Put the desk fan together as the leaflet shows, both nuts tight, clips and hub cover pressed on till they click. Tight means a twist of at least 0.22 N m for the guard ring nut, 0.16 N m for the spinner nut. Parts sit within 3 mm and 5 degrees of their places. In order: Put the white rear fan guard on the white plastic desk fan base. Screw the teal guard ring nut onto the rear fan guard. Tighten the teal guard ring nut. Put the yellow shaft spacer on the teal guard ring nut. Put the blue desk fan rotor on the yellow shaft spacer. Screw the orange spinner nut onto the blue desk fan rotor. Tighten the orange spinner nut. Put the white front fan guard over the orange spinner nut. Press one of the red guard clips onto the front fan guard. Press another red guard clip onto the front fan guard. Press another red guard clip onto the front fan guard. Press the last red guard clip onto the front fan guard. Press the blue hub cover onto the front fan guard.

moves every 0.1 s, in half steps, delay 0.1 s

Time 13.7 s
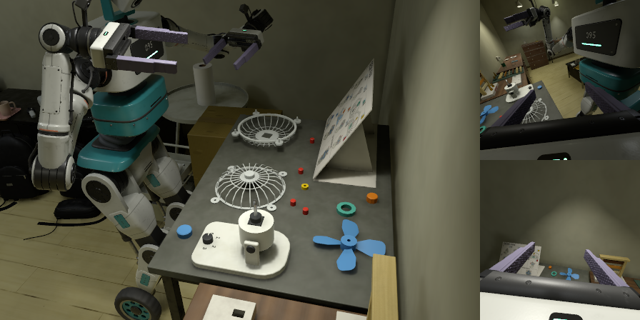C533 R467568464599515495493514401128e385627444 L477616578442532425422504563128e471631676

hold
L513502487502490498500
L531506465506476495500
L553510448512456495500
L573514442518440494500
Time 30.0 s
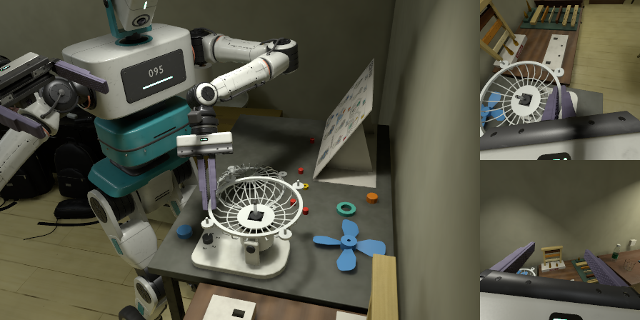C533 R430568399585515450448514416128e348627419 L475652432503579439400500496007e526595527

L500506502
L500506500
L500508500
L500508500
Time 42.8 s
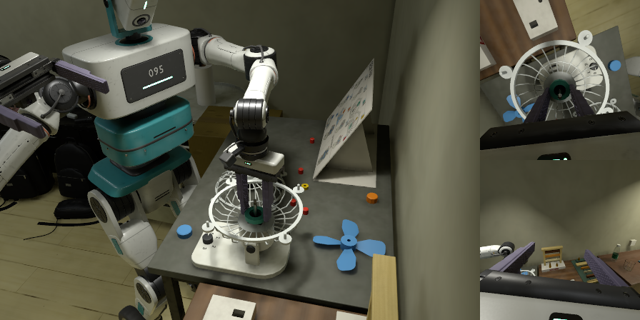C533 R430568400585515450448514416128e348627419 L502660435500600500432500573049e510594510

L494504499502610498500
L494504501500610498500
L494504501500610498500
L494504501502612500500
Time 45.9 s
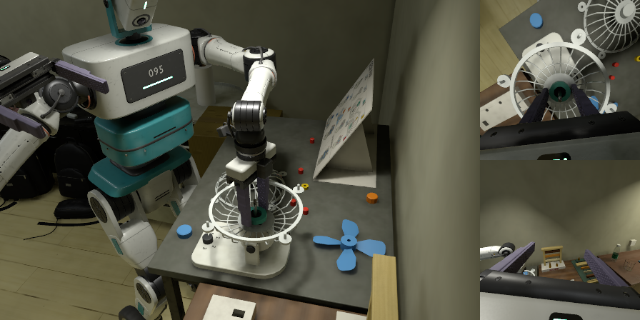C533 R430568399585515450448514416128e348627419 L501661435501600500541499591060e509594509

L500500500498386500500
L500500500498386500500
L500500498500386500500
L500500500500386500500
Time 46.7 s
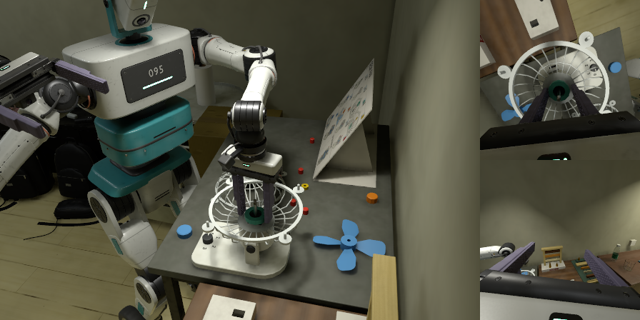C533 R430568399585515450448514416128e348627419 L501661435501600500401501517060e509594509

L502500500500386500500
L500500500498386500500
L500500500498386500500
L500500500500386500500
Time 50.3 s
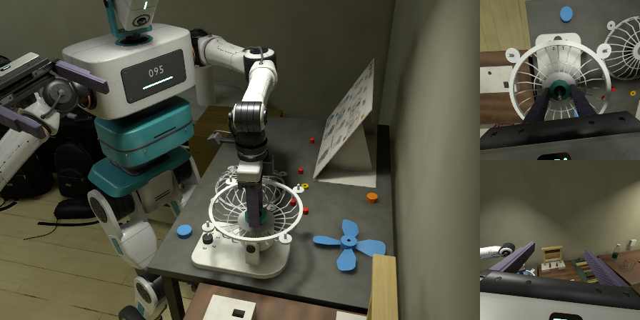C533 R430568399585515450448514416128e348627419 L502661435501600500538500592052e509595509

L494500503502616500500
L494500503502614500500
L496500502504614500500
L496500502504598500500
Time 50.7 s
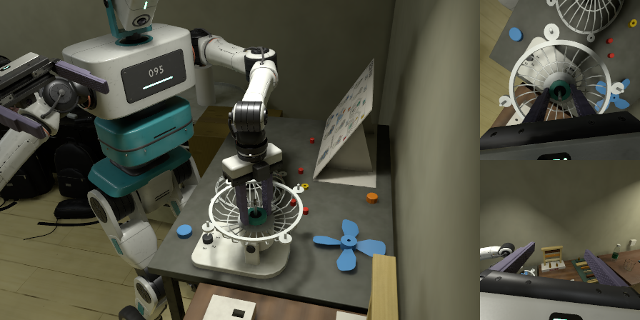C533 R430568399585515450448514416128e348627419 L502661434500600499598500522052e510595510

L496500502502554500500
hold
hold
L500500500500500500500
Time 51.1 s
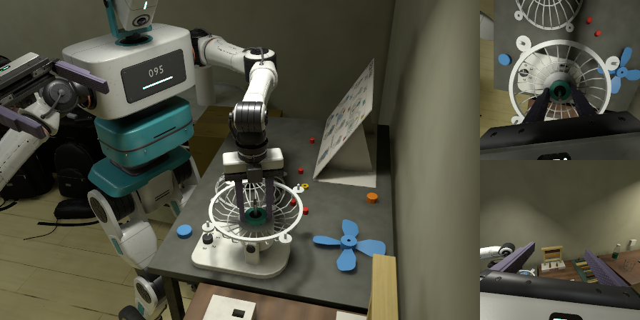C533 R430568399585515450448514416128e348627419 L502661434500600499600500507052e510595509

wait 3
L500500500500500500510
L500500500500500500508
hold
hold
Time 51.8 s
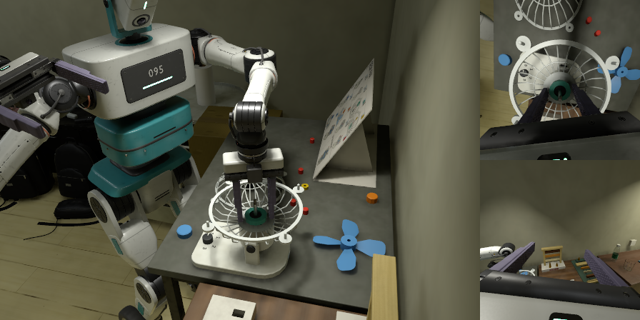C533 R430568399585515450448514416128e348627419 L502661434500600499600500507062e510595509

L500500500500498500500
L498500502502468498500
L498500502502424498500
L498500502500396500500
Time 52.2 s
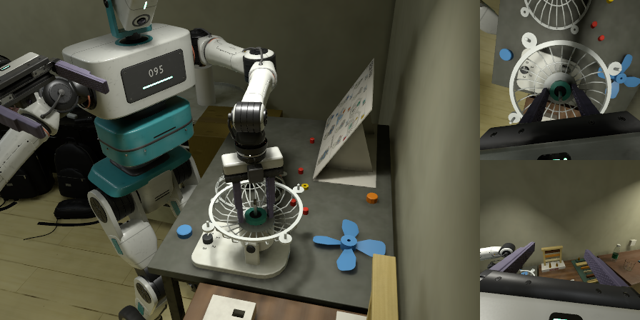C533 R430568399585515450448514416128e348627419 L501661435501600500594499534060e509595509

L498500502498386500500
L500500500498384500500
L500500498498386500500
L500500500498386500500
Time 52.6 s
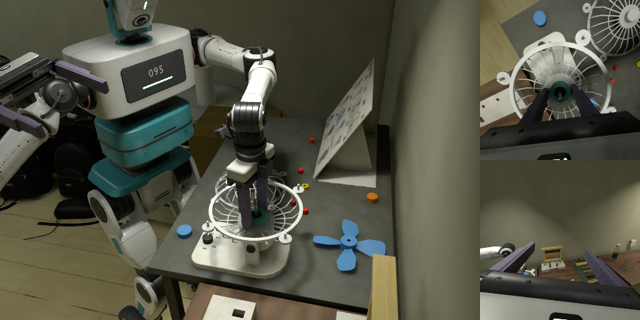C533 R430568399585515450448514416128e348627419 L501661435501600500536499593060e509595509

L500500500498386500500
L502498500498386500500
L500500500500386502500
L500500500500386502500
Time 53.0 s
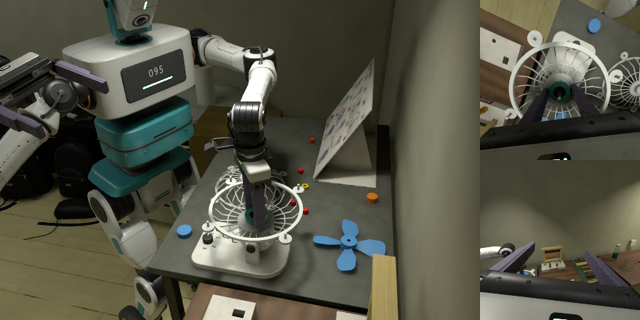C533 R430568399585515450448514416128e348627419 L501661435501600500452500588060e509594509

L500500500498386500500
L500500500498386498500
L500500500500386500500
L500500500500386500500
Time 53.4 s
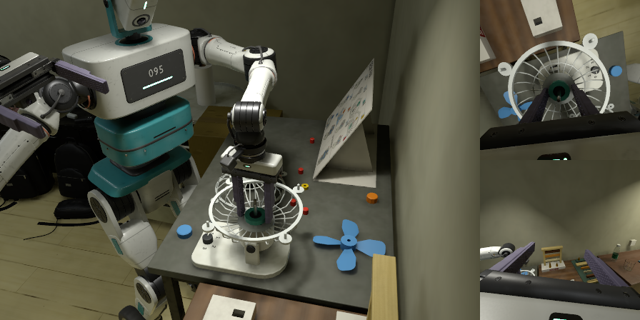C533 R430568400585515450448514416128e348627419 L501661435501600500402501521060e509594509

L500500500500386500500
L500500500498386500500
L500500500498386500500
L500500500500386500500
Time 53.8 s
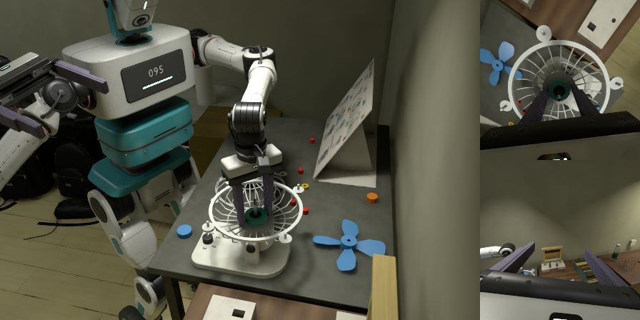C533 R430568399585515450448514416128e348627419 L501661435501600500420500440060e509594509

L500500500500386500500
L500500500500386500500
L500500500498386500500
L500500500498386498500
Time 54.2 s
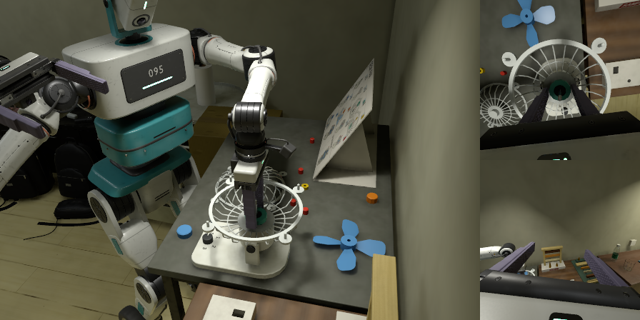C533 R430568399585515450448514416128e348627419 L501661435500600500494500400060e509593509

L500500500500386500460
L500500500500414500460
L500500500500462500460
L500500500500492500500
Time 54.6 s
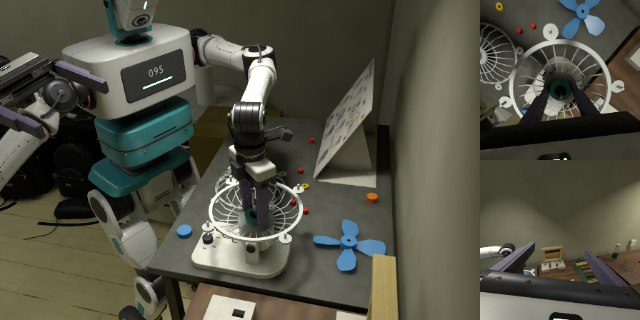C533 R430568399585515450448514416128e348627419 L501661435501600500551499414051e509593509

L498500502500500500460
L498500502500500500490
L498500502502500502490
L498500502502530500490
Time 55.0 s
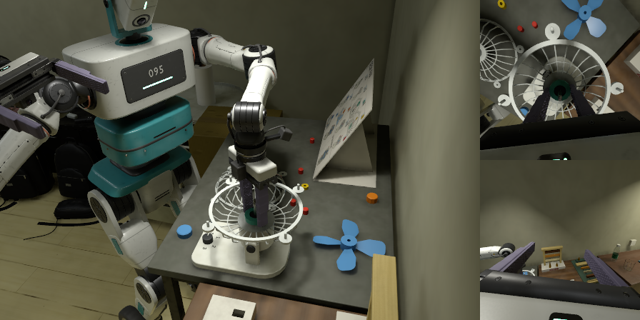C533 R430568399585515450448514416128e348627419 L501661435501600500550500413051e509593509

L498500502500578500500
L498500502502606500500
L498500502502614500500
L498500500502616500490
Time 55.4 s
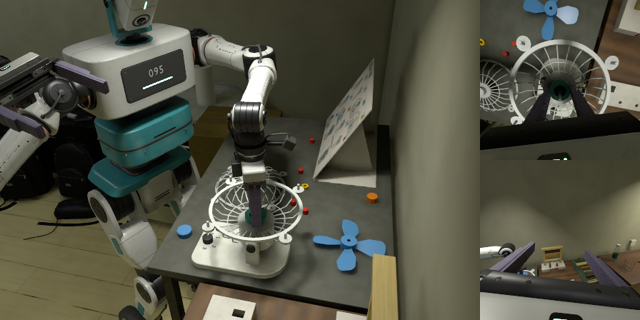C533 R430568399585515450448514416128e348627419 L501661435501600500475500403049e510593510

L498500500502616500490
L498500500502616500490
L498500500502616500500
L498500500502614500500
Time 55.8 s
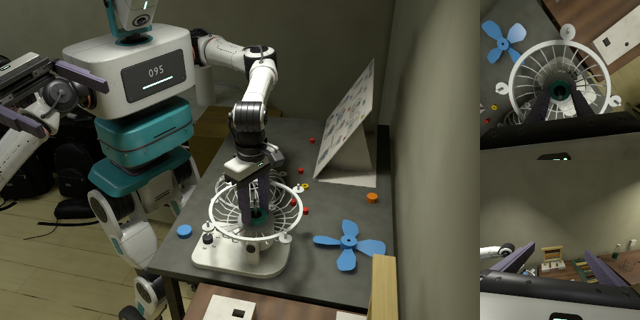C533 R430568400585515450448514416128e348627419 L502661435500600499415500447049e510594510

L498500500502614498500
L498500500502614498500
L498500498502614498500
L496500498502614498500
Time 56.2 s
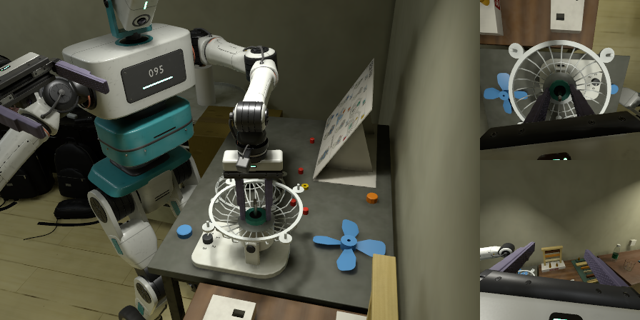C533 R430568399585515450448514416128e348627419 L502662435500600500404500529049e510594510

L496500498502614498500
L496500498502616498500
L496500500500616500500
L496500500500614500500
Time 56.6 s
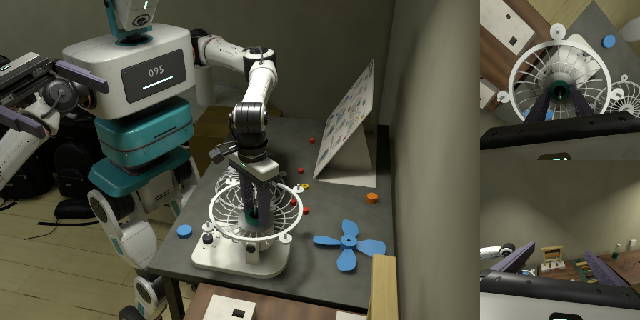C533 R430568399585515450448514416128e348627419 L502662435501600500470500595049e510595510

L494500501502614500500
L494500501502614500500
L494500501502616500500
L494500501502616500500
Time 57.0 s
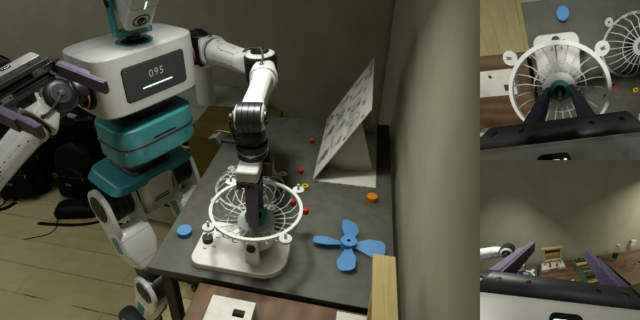C533 R430568399585515450448514416128e348627419 L502662435501600499544500590049e510595510

L494500503502614500500
L496500502502614498500
L496500502504614498500
L496500502502584498500
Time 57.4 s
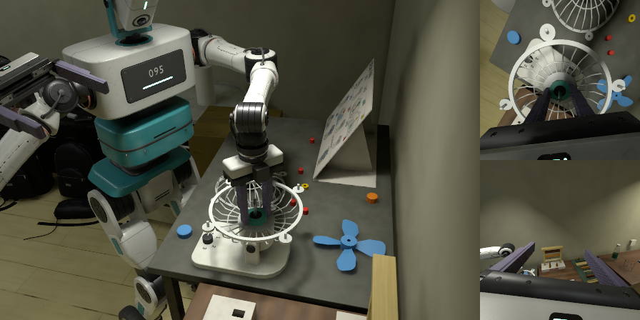C533 R430568399585515450448514416128e348627419 L502662434500600499597500526049e510595510

L496500502502538498500
L496500502502510498500
hold
L500500500500500500500
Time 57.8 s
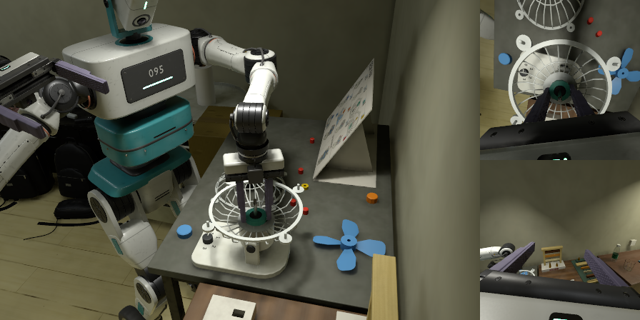C533 R430568399585515450448514416128e348627419 L502662434500600500600500509049e510595510

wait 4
L500500500500500500511
hold
hold
hold
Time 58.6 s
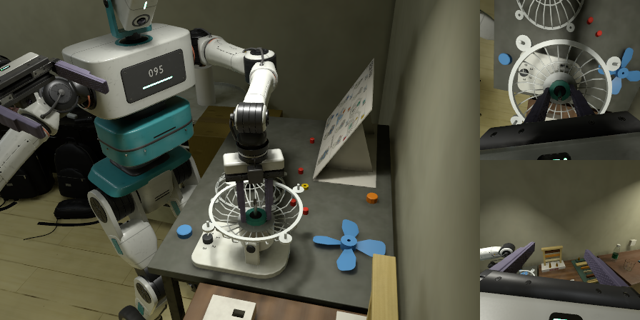C533 R430568399585515450448514416128e348627419 L502662434500600500600500508060e510595509

L498500502502478498500
L498500502502432498500
L498500500500398498500
L498500500498388500500
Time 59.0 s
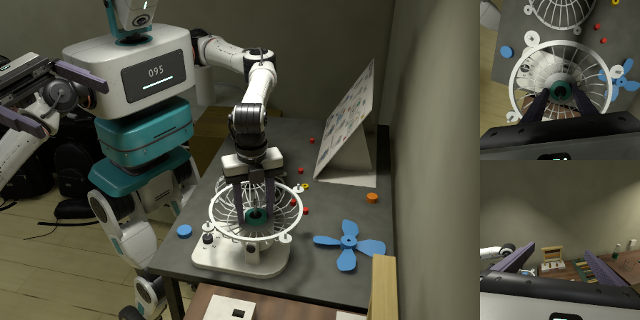C533 R430568399585515450448514416128e348627419 L501662435501600500591499541060e509595509

L500500500498386500500
L502500500500386500500
L500500500500386500500
L498500500498386500500
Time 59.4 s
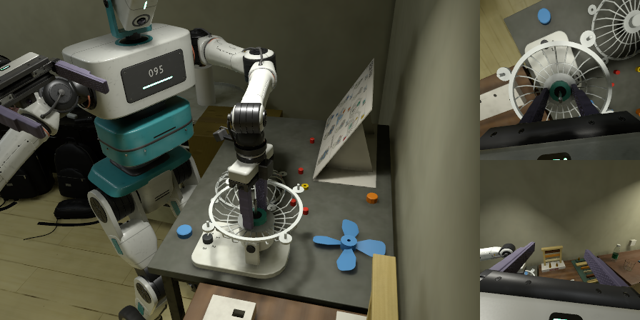C533 R430568399585515450448514416128e348627419 L501662435501600501529499596060e509595509

L500500500498386500500
L502500500498386500500
L500500500498386500500
L500500502498386500500
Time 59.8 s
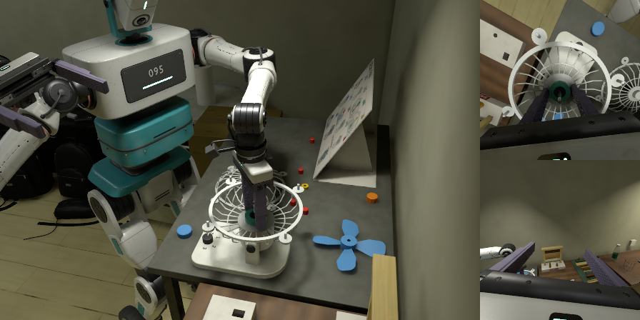C533 R430568399585515450448514416128e348627419 L501662435501600500446500584060e509595509

L500500502500386500500
L500500500500386500500
L500500498498386500500
L500500500498386500500
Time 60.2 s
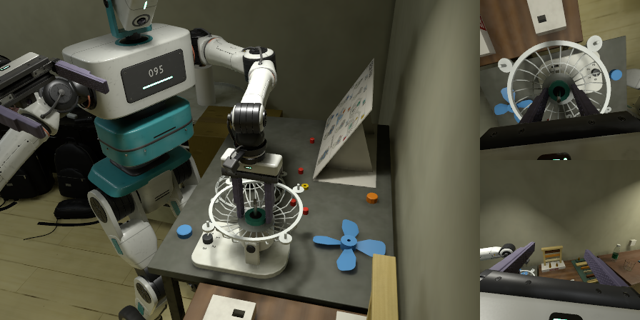C533 R430568399585515450448514416128e348627419 L501662435501600500400501503060e509594509

L500500500500386500500
L500500500500386500500
L500500500498386500500
L500498500498386500500
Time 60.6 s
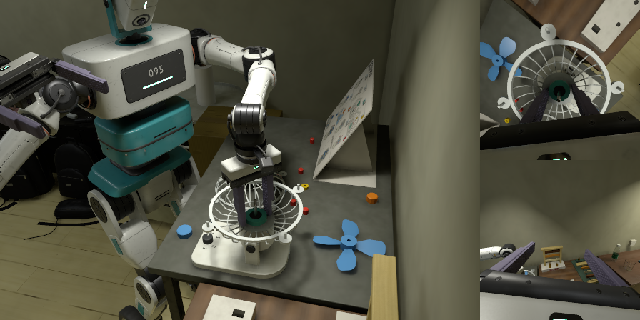C533 R430568399585515450448514416128e348627419 L501662435501600500432501426060e509594509

L500498500500386500500
L500500500500386500500
L500500500498386500500
L500500500498386500500
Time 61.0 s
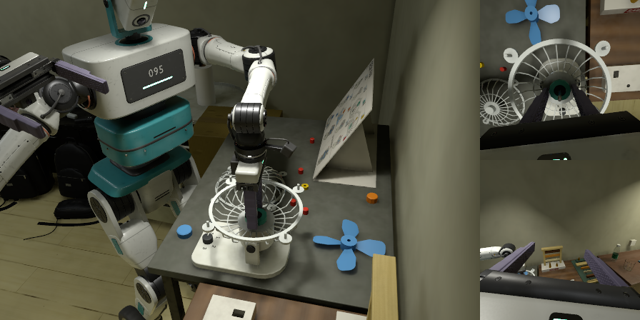C533 R430568399585515450448514416128e348627419 L501662435501600500501500400060e510594510

L500500500500408500460
L500502500500452500460
L500500500500486500460
hold
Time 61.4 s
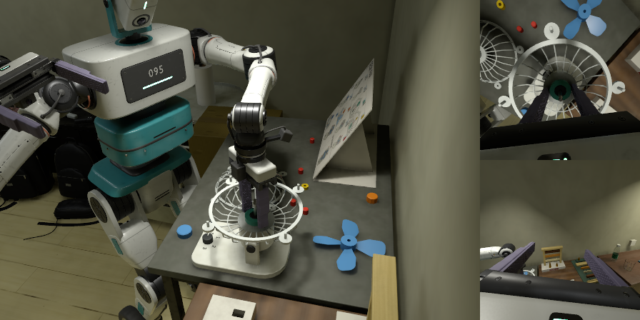C533 R430568399585515450448514416128e348627419 L501662435501600500552499415060e510593510

L500500500
L498500502500502500490
L498500502502522500490
L498500502502566500490
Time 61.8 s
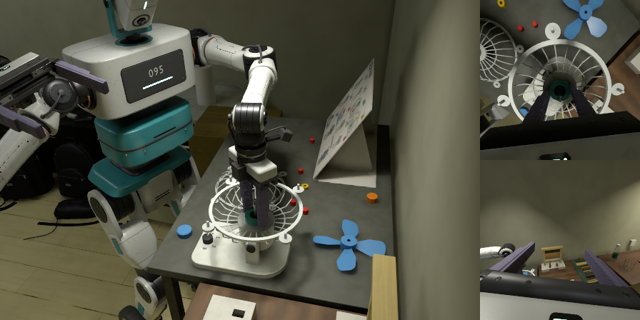C533 R430568399585515450448514416128e348627419 L501662435501600500547500412052e509593509

L498500502502598500500
L498500502502608500500
L498502500502610500500
L498502500502610500500
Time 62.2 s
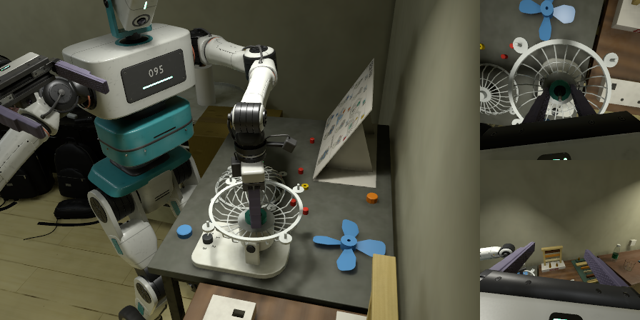C533 R430568400585515450448514416128e348627419 L501662435501600499472500404052e510594510

L498502500504610500500
L498502500504610500500
L498500500502612498500
L498500500502612498500
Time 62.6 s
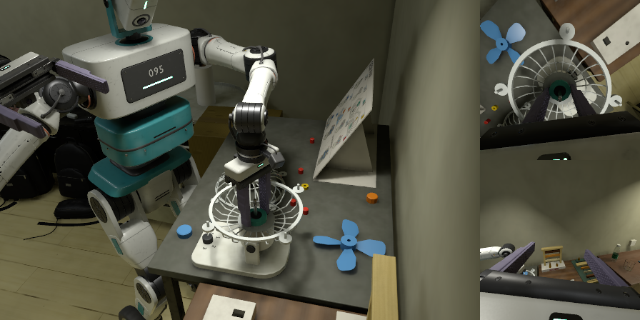C533 R430568400585515450448514416128e348627419 L502662435500600500410500457052e510594510

L498500498502610498500
L498500498502610498500
L498500498502610498500
L496500498500610498500
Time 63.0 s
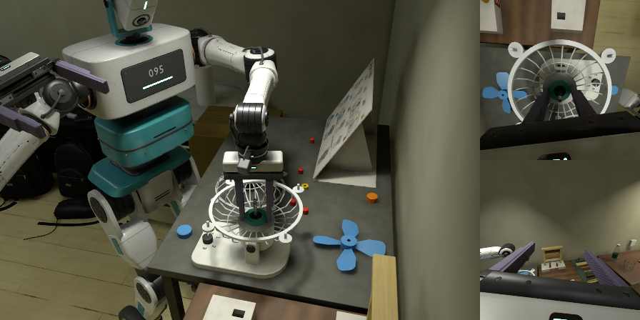C533 R430568400585515450448514416128e348627419 L502662435500600500404500527052e509595509

L496500498500610498500
L496500498500612498500
L496500498500612500500
L496500498500610500500
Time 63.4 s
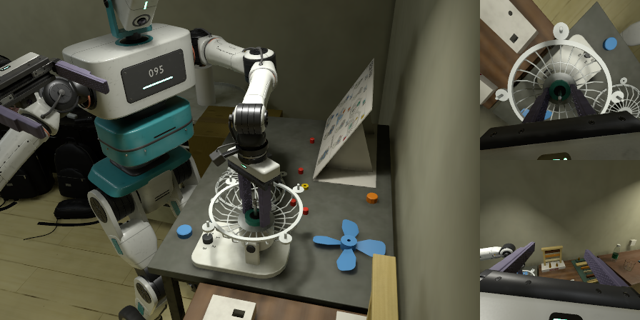C533 R430568399585515450448514416128e348627419 L502662435501600500465500594052e509595509

L494500501500610500500
L494500501500610500500
L494500501502594502500
L494500501502560502500
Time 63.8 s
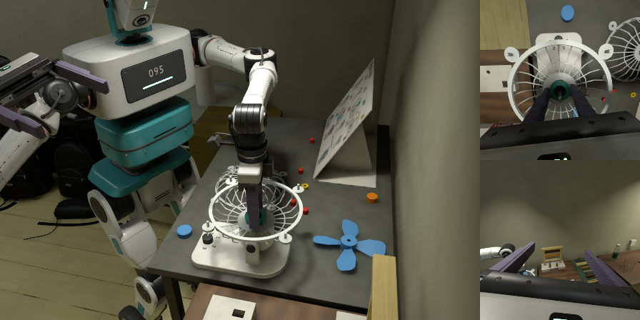C533 R430568399585515450448514416128e348627419 L502662435501600500534500594052e510595510

L494500501502534500500
L494500503502524500500
L494500503502524500500
L494500503502524500500
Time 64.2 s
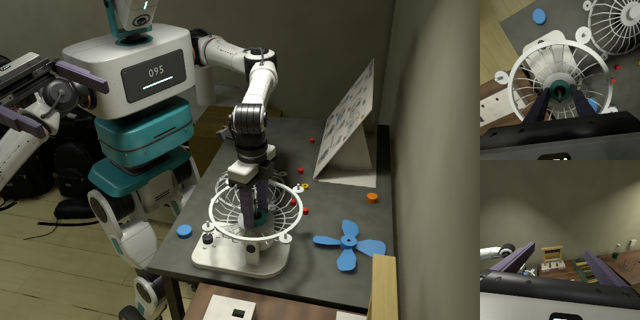C533 R430568399585515450448514416128e348627419 L502662435501600499558500581052e510595510

L494500503502522500500
L494500503502522500500
L496500502502522500500
L496500502502522500500
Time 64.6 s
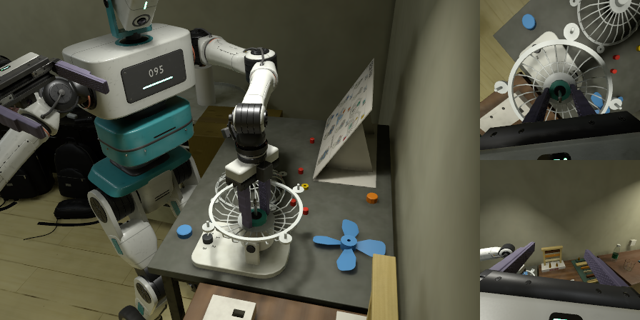C533 R430568399585515450448514416128e348627419 L502662435501600499573500568052e510595510

L496500502502524500500
L496500502502524500500
L496500502502522500500
L496500502502524500500
